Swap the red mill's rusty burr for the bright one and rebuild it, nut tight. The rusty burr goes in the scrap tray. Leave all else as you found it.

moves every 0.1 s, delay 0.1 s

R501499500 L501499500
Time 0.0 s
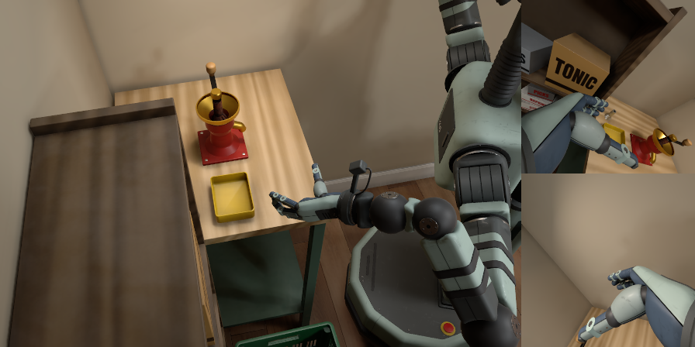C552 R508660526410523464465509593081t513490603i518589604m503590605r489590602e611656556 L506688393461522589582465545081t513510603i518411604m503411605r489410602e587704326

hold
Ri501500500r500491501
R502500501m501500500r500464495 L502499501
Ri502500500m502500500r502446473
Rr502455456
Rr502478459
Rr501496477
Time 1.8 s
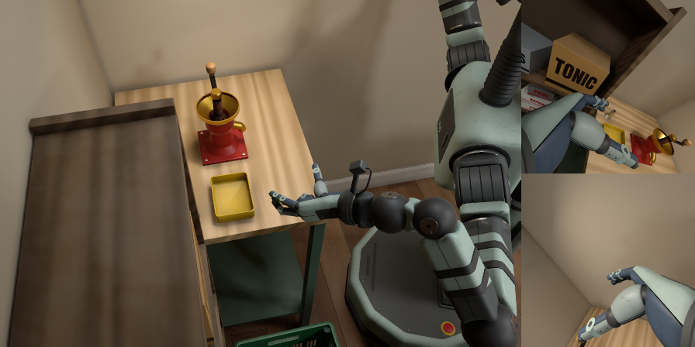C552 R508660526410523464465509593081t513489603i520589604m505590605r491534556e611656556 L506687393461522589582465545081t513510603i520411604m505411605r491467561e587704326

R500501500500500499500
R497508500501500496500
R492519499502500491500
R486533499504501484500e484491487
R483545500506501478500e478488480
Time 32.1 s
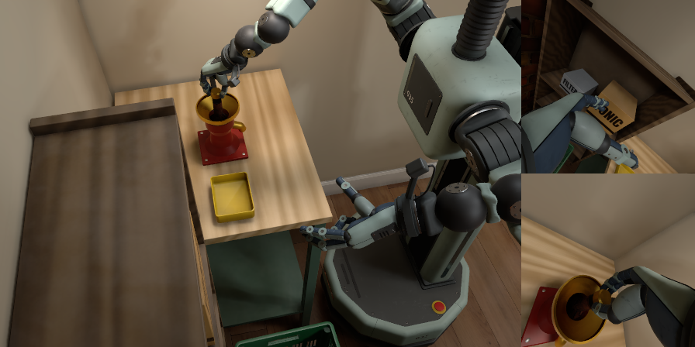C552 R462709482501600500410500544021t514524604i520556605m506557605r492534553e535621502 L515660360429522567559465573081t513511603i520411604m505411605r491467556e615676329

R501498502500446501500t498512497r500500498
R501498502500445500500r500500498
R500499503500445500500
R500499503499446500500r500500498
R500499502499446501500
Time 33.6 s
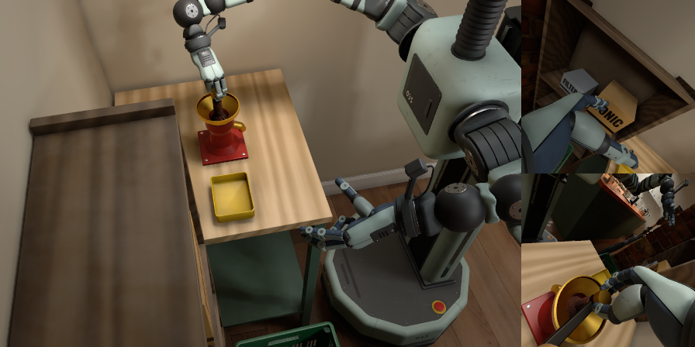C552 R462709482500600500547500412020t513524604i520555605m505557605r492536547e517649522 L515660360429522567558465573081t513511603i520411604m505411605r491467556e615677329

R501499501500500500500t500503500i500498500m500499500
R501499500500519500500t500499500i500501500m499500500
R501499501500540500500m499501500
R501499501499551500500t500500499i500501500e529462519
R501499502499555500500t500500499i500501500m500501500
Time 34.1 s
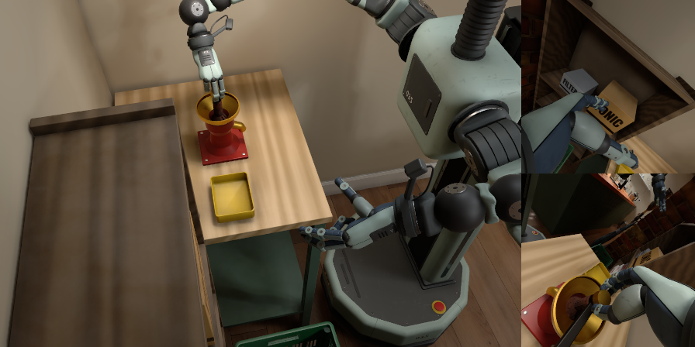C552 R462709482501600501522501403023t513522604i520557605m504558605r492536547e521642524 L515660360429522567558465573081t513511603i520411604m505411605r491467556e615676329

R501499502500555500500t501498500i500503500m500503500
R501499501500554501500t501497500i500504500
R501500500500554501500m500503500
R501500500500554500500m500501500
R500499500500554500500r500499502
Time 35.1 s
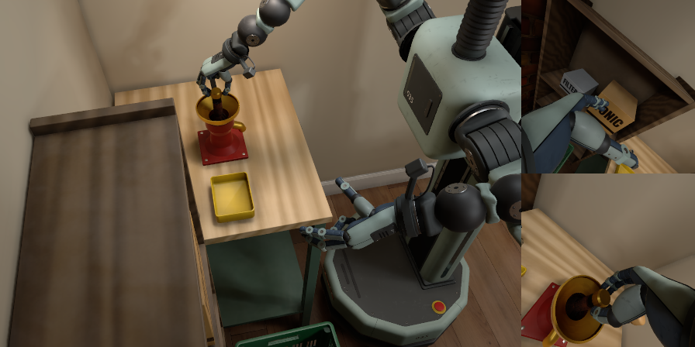C552 R462709482500600500402500517031t513518604i520561605m505561605r492534552e537620507 L515660360429522567558465573081t513511603i520411604m505411605r491467556e615676329

R501500502500555500500t500504501i500495500m500495500r500500502
R501500501500551500500t500504500
R501500501500531500500t500501500i500499500m500499500
R501500501500506500500t500506498i499498499m500498499
R502499503500478500500t501510498i499496499m500495498r500500498
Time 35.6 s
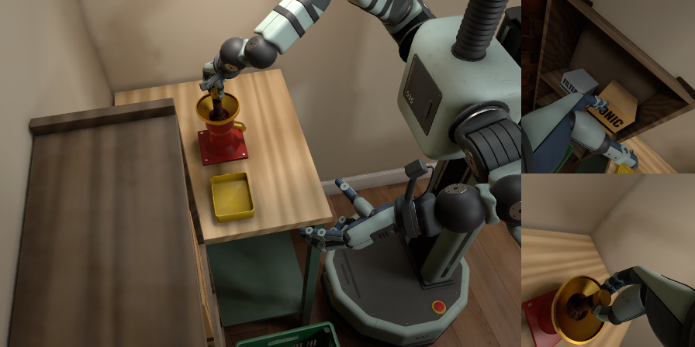C552 R462709482500600500449500586024t513521605i520557605m505558605r492534555e531630484 L515660359429522567558465573081t513511603i520411604m505411605r491467556e615676329

R502498503500458500500t500508498m500496498
R502498502500448501500t499506499i500497500m500498500r500500497e513476549
R501499502500446501500t498507498m500497499
R501499502499446500500t498509498i500496499r500500498
R501498502500446500500t498510497i499495498m500495498r500500498
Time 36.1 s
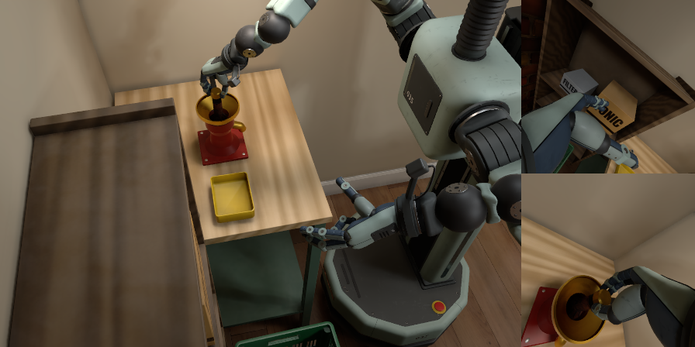C552 R462709482500600500406500535022t514522604i520557605m505557605r492534553e535621502 L515660360429522567559465573081t513511603i520411604m505411605r491467556e615676329

R501499502500446501500t499511497i499494498r500500498
R501499502500446501500t499512496m500494498r500500498
R500498502499445500500t499512497r500500498
R500498502500445500500r500500498
R500498502500446501500r500501498
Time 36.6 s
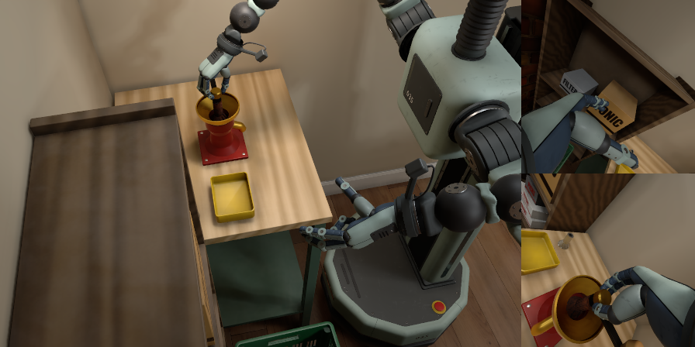C552 R462709482501600500418501443021t514523604i520556605m505557605r492534550e536624526 L515660360429522567558465573081t513511603i520411604m505411605r491467556e615676329

R500498502499446501500
R500499502499446501500
R500499501500445501500
R501498501500445501500r500501499
R501499501500449500500t499509498i500495499m500496499
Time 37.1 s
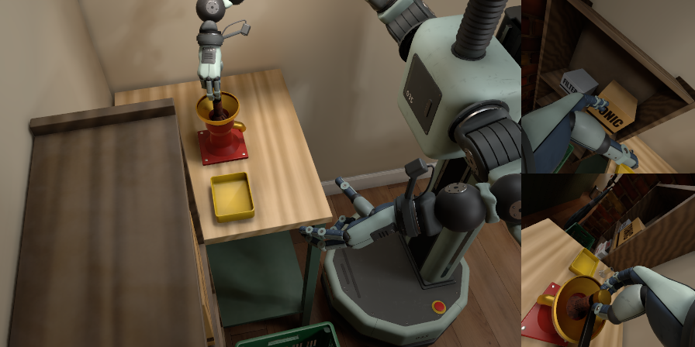C552 R462709482500600501500501400021t514523604i520556605m505557605r492535548e525637527 L515660360429522567558465573081t513511603i520411604m505411605r491467556e615676329

R501499501500466500500t500503500i500499500m500499500r499500500
R502499501500488500500t500499500i500501500m500501500r500499501
R502499501499517501500
R502499501499542500500i500501500m500501500
R502499502499555500500t500500499i500502500m500501500e531459519
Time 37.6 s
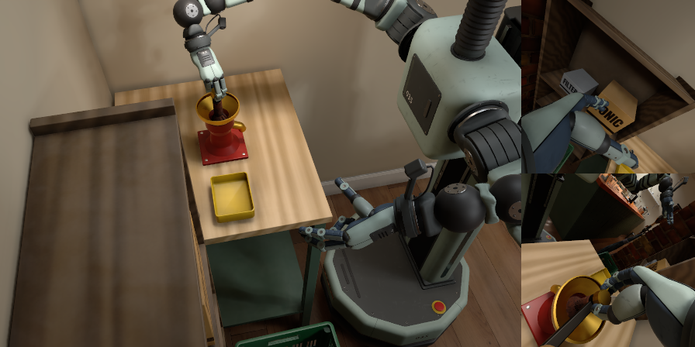C552 R462709482501600501545500411023t514521605i520557605m505557605r491535548e518647523 L515660360429522567558465573081t513511603i520411604m505411605r491467556e615677329

R501499501500557500500t500497500i500503500m500503500
R501499501500557500500i500503500m500503500
R500500501500557500500
R500500500500557501500t500498500r500500503
R501499500500556501500t499498500r500499505e512480479
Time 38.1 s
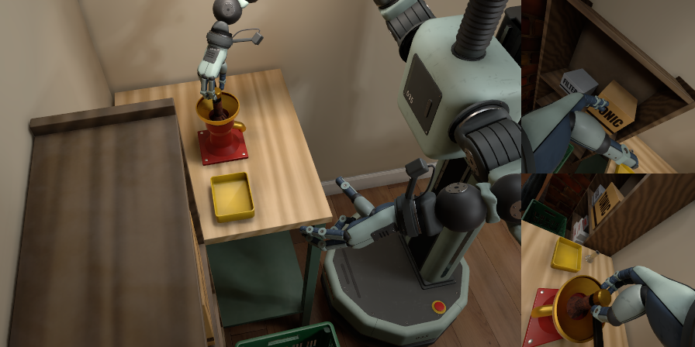C552 R462709482501600500441501419029t514519604i520561605m505561605r492534548e533628529 L515660360429522567558465573081t513511603i520411604m505411605r491467556e615677329

R501499500500557501500i500501500
R500499500500557500500r500500504
R500500499500557500500r500500503
R500500499499557500500t500502500i500499500m500498500
R500500500499558501500t500505500i500496500m500495500
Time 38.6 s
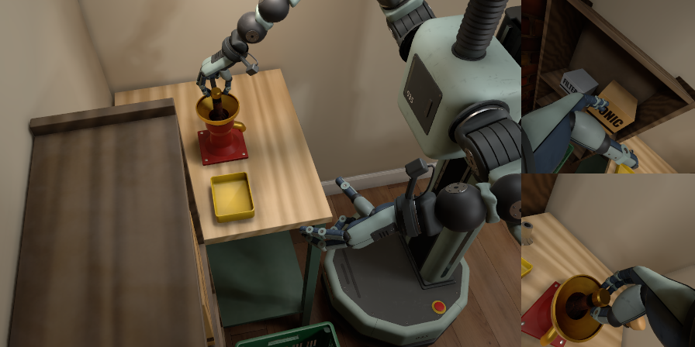C552 R462709482501600500400501508032t513517604i520562605m505561605r492534554e537620510 L515660360429522567558465573081t513511603i520411604m505411605r491467556e615676329

R500500501500553500500
R501500500500533500500t500504500i500496500m500496500
R501500501500506500500t500501500i500499500m500499500
R502499503500477500500t500505499i499498500m500497499r500500499
R502499503500456500500t501510498i499496499m500494498r500500497
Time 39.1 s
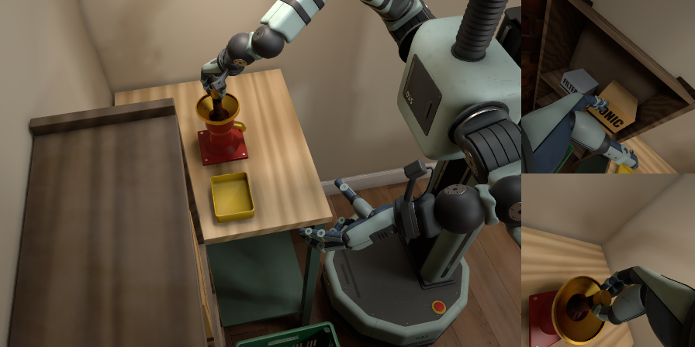C552 R462709482500600500428500569024t513522604i520558605m505558606r492534555e533625491 L515660359429522567558465573081t513511603i520411604m505411605r491467556e615676329

R502499502500446500500t501512497
R501499502500445500500t500512497i500495499m500494498
R500499502500445500500t498511497r500500498
R500499502500444501500t498512496i499493498m500492497r500500498
R500499502499443501500r500500498e494518545
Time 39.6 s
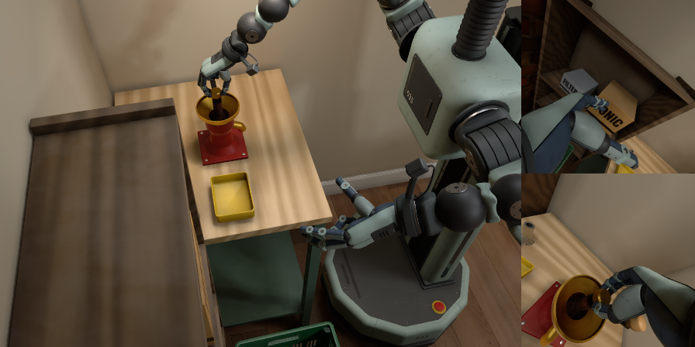C552 R462709482501600500401501487020t515524604i520557605m505557605r492534552e537620515 L515660360429522567558465573081t513511603i520411604m505411605r491467556e615676329

R500499502500443500500r500500498
R500499502500443500500
R500499501500444501500m500493498r500501498
R501499501499443501500
R501499501500443500500
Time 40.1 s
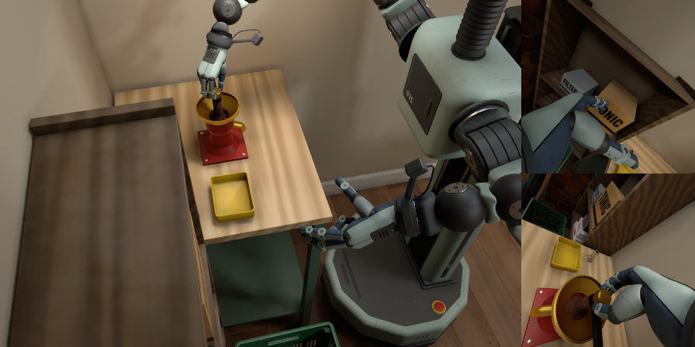C552 R462709482501600500459501409020t514524604i519556605m505556605r492534549e531630529 L515660360429522567558465573081t513511603i520411604m505411605r491467556e615676329

R501499501500443500500
R501499501500448500500t498513497i500494499r500501499
R501500501500467500500
hold
hold
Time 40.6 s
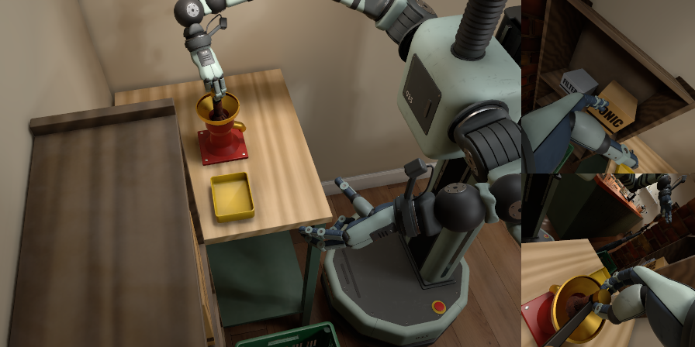C552 R462709482500600500546500411020t514524604i520556605m505556605r492535548e517649522 L515660360429522567558465573081t513511603i520411604m505411605r491467556e615676329

Rt498510497i499496499m500494498r499501499
R501500501500500500500t498506498i499498500m500496499
Rt498505499i500499500r500501500
R501500501500499500500t499503500i500499500m500498500r500500501
R501500501500497500500t500501500i500499500m500499500
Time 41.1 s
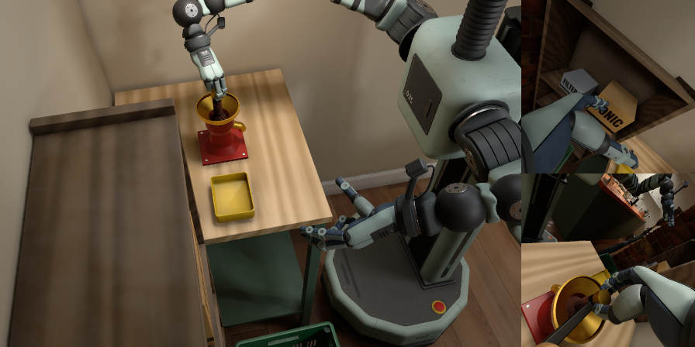C552 R462708482500600500547500412021t512523604i520556605m505557606r491536547e517650522 L515660360429522567558465573081t513511603i520411604m505411605r491467556e615677329

R501500501500508500500t500500499i500500499m500501500r500499500
R501500501500529500500t500500499i500501500
R502499501500545500500t500499500m500501500
R502499502499551500500i500501500m500501499e529462517
R502499501499552500500t500495500i500504499m500504499
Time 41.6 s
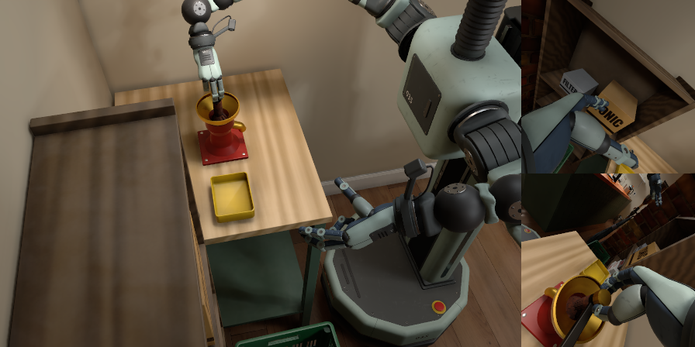C552 R462709482501600500515500401024t512521604i520558605m505558606r491536547e522641525 L515660360429522567558465573081t513511603i520411604m505411605r491467556e615677329

R501499501500551501500t500495500i500504500r500499504
R500499500500551501500t500496500m500503500
R501499500500550500500t500499500r500500506
R501499500500550500500r500499505
R500499500500551500500
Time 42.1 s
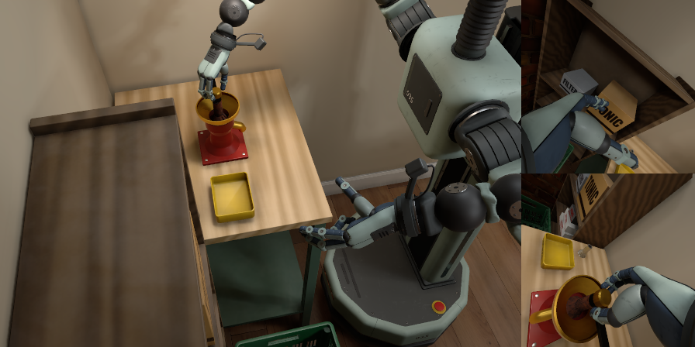C552 R462709482501600500429501429033t512516604i520562605m505562605r491535551e535625528 L515660360429522567558465573081t513511603i520411604m505411605r491467556e615676329

R500499500500551501500
R501500499500551501500r500500501e498493457
R501500500499551500500
R500500501499552500500
R500500501500552500500t500503500i500496500m500497500
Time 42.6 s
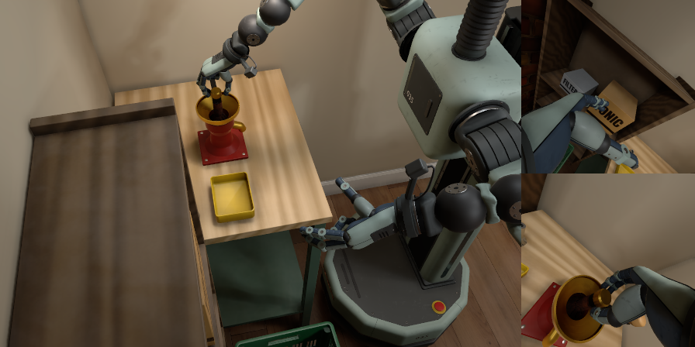C552 R462709482500600500401500514032t512517604i520562605m505562605r491534555e537620509 L515660359429522567558465573081t513511603i520411604m505411605r491467556e615676329

R501500501500552500500t500505500i500495500m500495500
R501500500499539500500i500495500
Rt500502500i499499500m500498500
R501500502500496500500t500503499i499498499m500498499
R502499503501479500500t501508498i499496499m500496499r500500498
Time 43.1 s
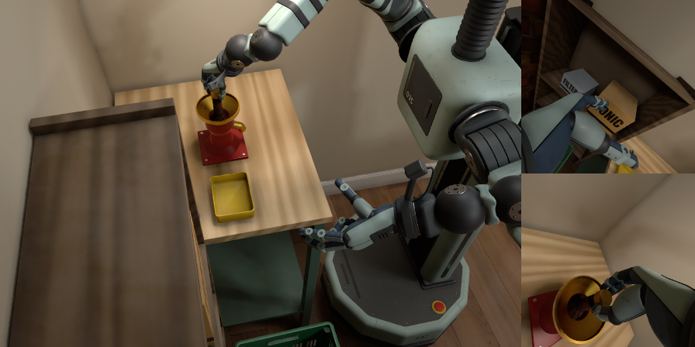C552 R462709482500600499434500575024t512521604i520558605m505559605r491534555e532627489 L515660359429522567558465573081t513511603i520411604m505411605r491467556e615676329

R502499502500470500500t501506499m500497499
R501499502500468501500t500507498i500496499m500497499r500500498
R501499501500468501500i500495499r500500498
R501499501500468500500t499508498i499493499m500496499r500500498
R501499501500468500500r500500498
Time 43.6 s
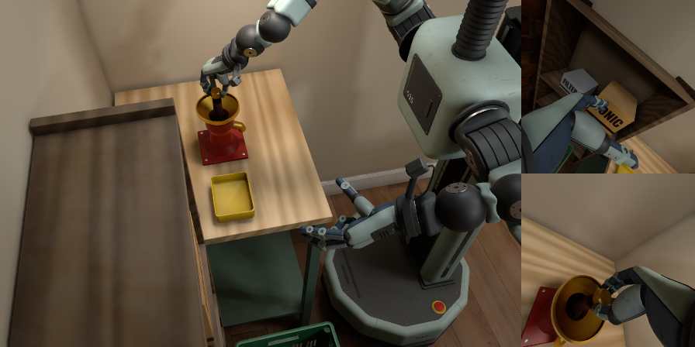C552 R462709482500600500407500537021t513523604i520557605m505557605r491534553e536621501 L515660360429522567558465573081t513511603i520411604m505411605r491467556e615676329

R501498501500468500500r500500498
R501499501500468500500t500509498r500500498
R501499501500468500500r500500498
R501499502500469500500t501510498r500501498
R501499502500468500500m500496499r500501498
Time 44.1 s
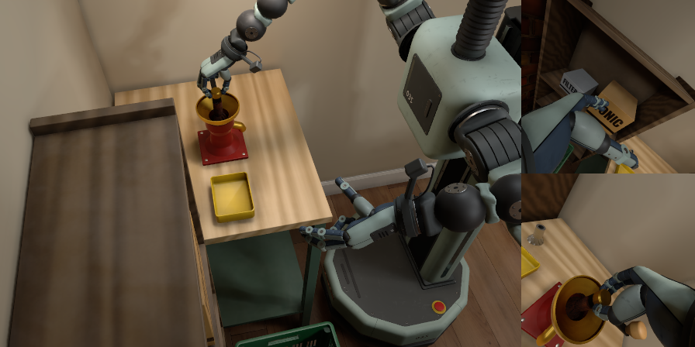C552 R462709482500600500402500480021t512523604i520556606m505556605r491534550e537620517 L515660360429522567558465573081t513511603i520411604m505411605r491467556e615676329

R501499502500468500500
R501499502500468500500t500510497i500493498r500501499
R501499501500468500500t500511497r500501499
R501499501500468500500
R502498501500475500500t500512497i499492498m500495498
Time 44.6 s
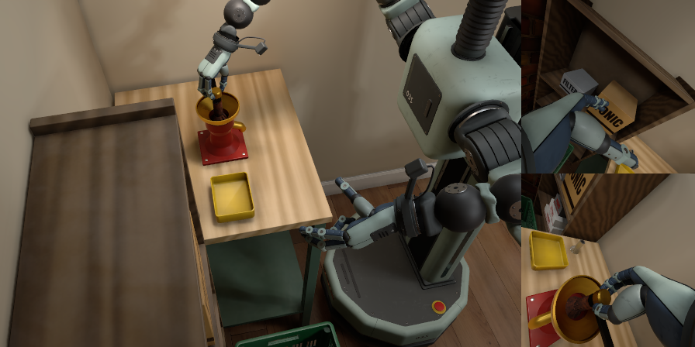C552 R462709482500600500429500429021t513523604i520556606m505556605r491536548e535626528 L515660360429522567558465573081t513511603i520411604m505411605r491467556e615677329

R502496501500487500500t500513497i499491498m500493498
R502495501
R502495501
R502495501
hold
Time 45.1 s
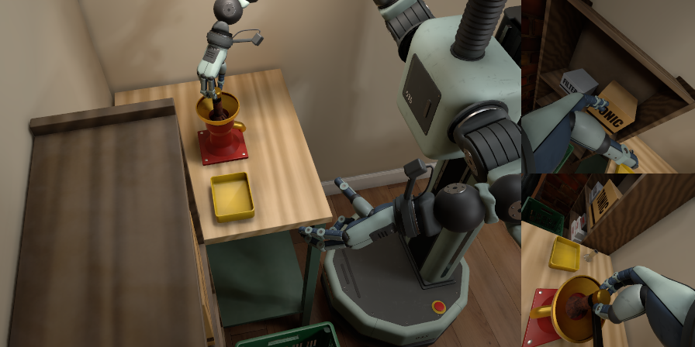C552 R462708482501600500447501415020t512524604i521556606m505556606r491536547e533628529 L515660360429522567558465573081t513511603i520411604m505411605r491467556e615677329

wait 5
R501497501t501506499i499495499m500496499
R501498501t500499500i500499500m500499500
R502499501i500501500m500501500
R502500501
Rt500499500i500501500m500501500
R501501501i500501500m500501500
Rt500495500i500505500m500505500
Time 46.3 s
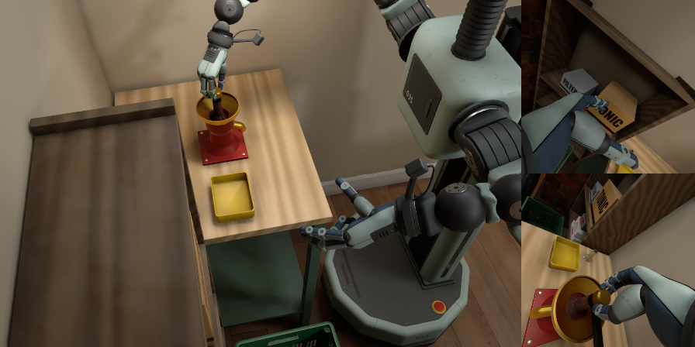C552 R462708482500600500447500415024t512522605i521558606m505558606r491536547e533628529 L515660360429522567558465573081t513511603i520411604m505411605r491467556e615677329

Rt500495500i499505499m500506499r500499504
Ri499503499m500504499
Rm500500499r500499504
Rt501499500i500499500r500499504
R501499501500498500500i500499500r500499504
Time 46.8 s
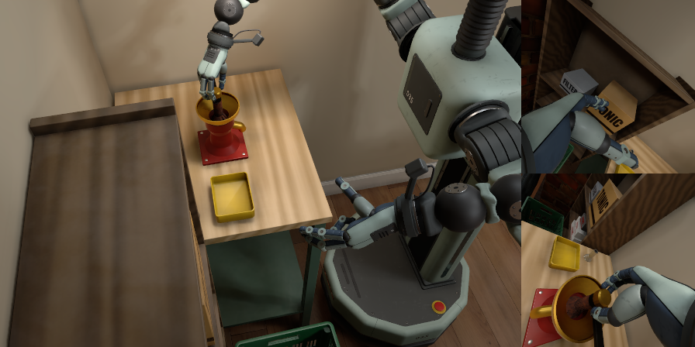C552 R462709482501600500447500415033t512517605i520563605m505563605r491535551e533628529 L515660360429522567558465573081t513511603i520411604m505411605r491467556e615676329

R501499500500499500500
R501500500500517500500r500500502
R501500500500536500500
R502499500500547501500e511484486
R502498500500549501500
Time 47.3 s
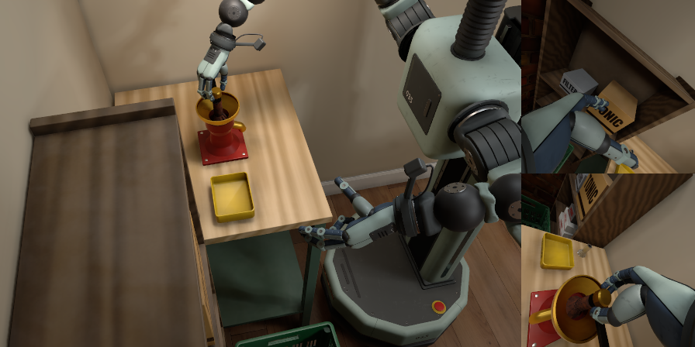C552 R462709482501600500435501424033t513517605i520562605m505562605r491534555e535625527 L515660360429522567558465573081t513511603i520411604m505411605r491467556e615676329

R501499500500549500500
R500500500499548500500
R500501500499548500500
R501500501500548500500
R501499501500549500500
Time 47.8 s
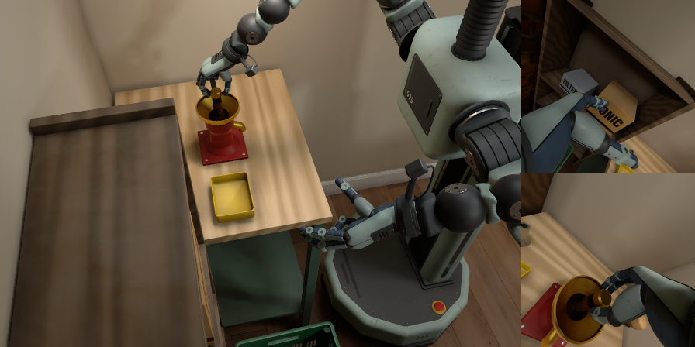C552 R462709482500600500400501509033t513517605i520562605m505562605r491534555e537620510 L515660360429522567558465573081t513511603i520411604m505411605r491467556e615676329

R501499501500549500500t500502500i500498500m500499500
R500500501500549500500t500505500i500495500m500495500
R501500501500545500500t500505500
R501500501500527501500t500505500i500495500m500495500
R501500501500507501500i500499500m500499500
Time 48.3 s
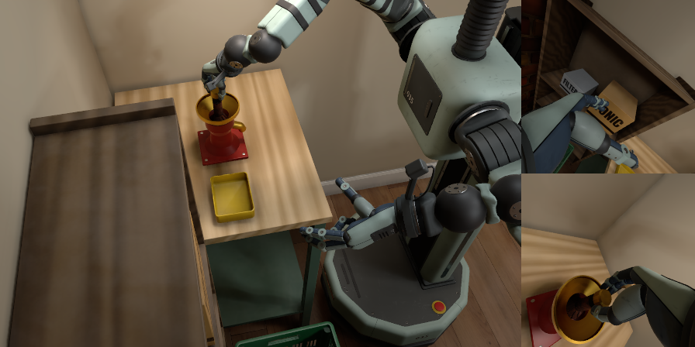C552 R462709482500600500437500578027t513519605i520559605m505560605r491534555e531629486 L515660359429522567558465573081t513511603i520411604m505411605r491467556e615676329

Rt500506498i499497499m500497499r500500499
R502500502t501511497i499495499m500495498r500500497
Rt501513496i499494498m500494497
R501500502500496500500i499493499m500493498
R501499502500479500500i499493498r500500498
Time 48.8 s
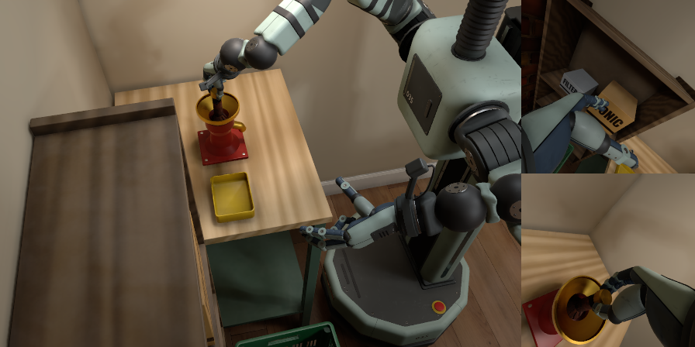C552 R462709482500600500448500586021t513524604i520556605m506558605r491534553e531630484 L515660360429522567558465573081t513511603i520411604m505411605r491467556e615676329

R502499502500459500500t500512497r500500498
R502499502500449500500r500500498
R502499502500448500500
R501499502500447500500r500501498
R501499502500447500500
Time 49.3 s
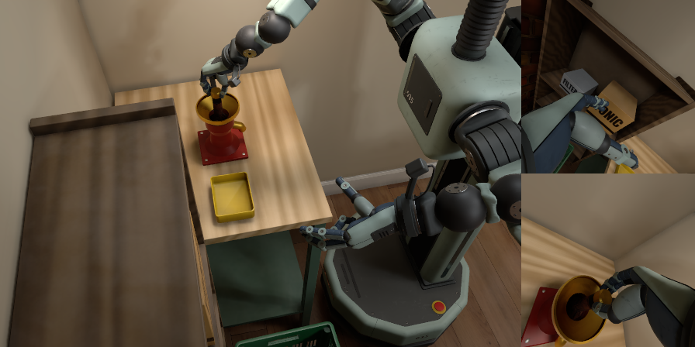C552 R462709482500600500410500543020t514524604i520556605m506557605r491534550e536621501 L515660360429522567559465573081t513511603i520411604m505411605r491467556e615676329

R501499502500447500500
R501499502500448500500t498512497r500501498
R500499502500455500500
R500499502500462500500
R501499502500466500500
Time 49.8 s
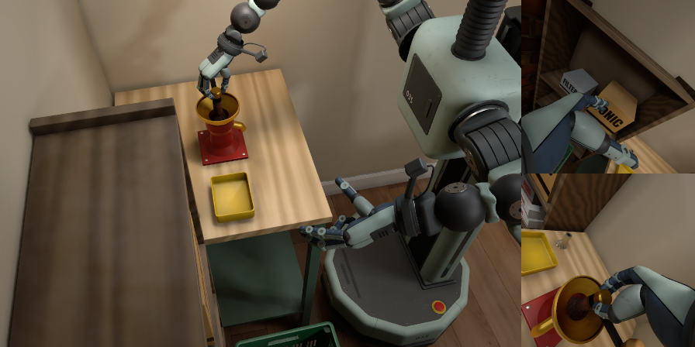C552 R462709482501600500415501447020t514524604i520556605m506557605r491536548e536623524 L515660360429522567558465573081t513511603i520411604m505411605r491467556e615677329

R501499502500468500500
R500500502500468500500t500511497i499496499m499494498
R500500502500468500500t500510497m499495498
R500500502500469501500
R500499501500469501500t500509497i500496499
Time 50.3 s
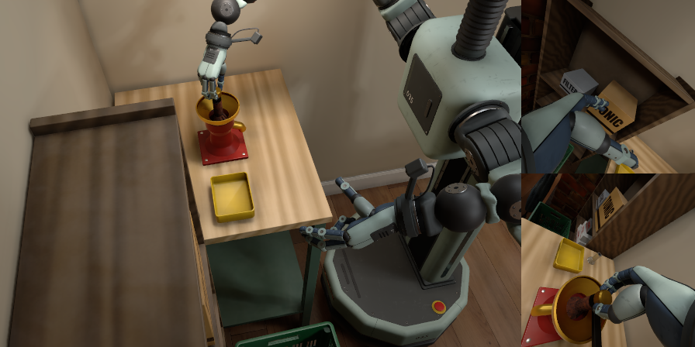C552 R462709482501600500460501408020t512524604i520556605m505557605r491536547e531630528 L515660360429522567558465573081t513511603i520411604m505411605r491467556e615676329

R500499501500469500500t500511497i500495499m500494498
R500499501500468500500t500512497i499494499
R500500500500468500500t500513497m500493498
R501499500500471500500
R501497500500481500500t500513496i499493498
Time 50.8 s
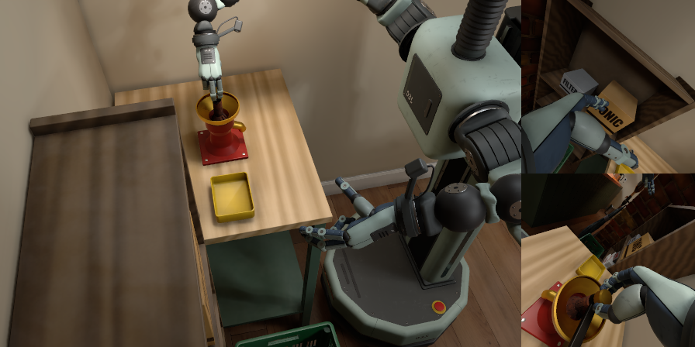C552 R462709482500600500517500401020t513524604i520556605m505557605r491536547e522641525 L515660360429522567558465573081t513511603i520411604m505411605r491467556e615676329

R501495500
hold
R501497500m500492497
hold
hold
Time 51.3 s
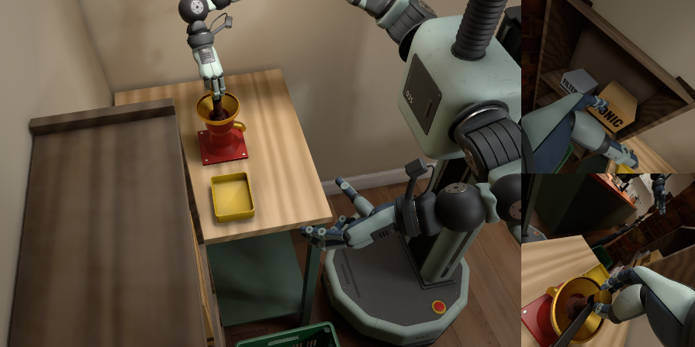C552 R462707482500600500533500406020t512524604i520555605m505557605r491536547e519645524 L515660360429522567558465573081t513511603i520411604m505411605r491467556e615677329

hold
R501497501500502500500
R501495501500503500500
R501491501500506500500
R503489500500509500500
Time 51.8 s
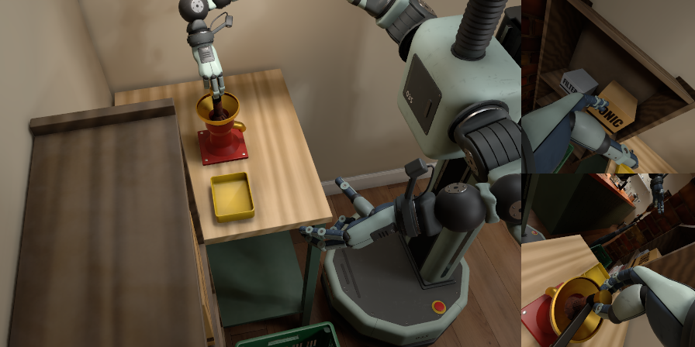C552 R462706482500600500531500405020t512524604i520555605m505557605r491536547e520644524 L515660360429522567558465573081t513511603i520411604m505411605r491467556e615677329

R506487500500511500500
R512489498500513500500
R522494496500515500500
R532501493500515500500e527471510
R542507491500516500500e531471511
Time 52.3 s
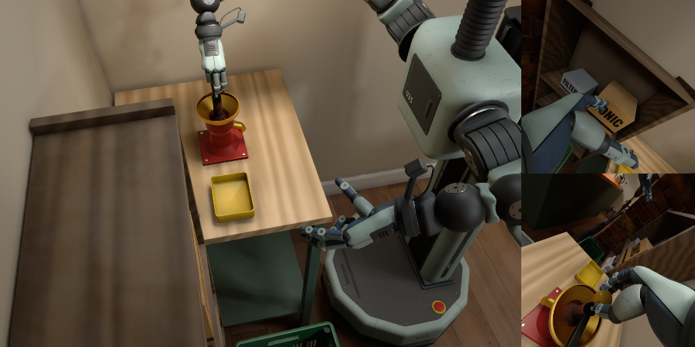C552 R465702482500600500513500401020t512524604i520555605m505557605r491536547e527634527 L515660360429522567558465573081t513511603i520411604m505411605r491467556e615677329

R548512490500516500500e532473509
R548516490500517500500
R543521491499517500500
R534529493499517500500
R524538495500517500500
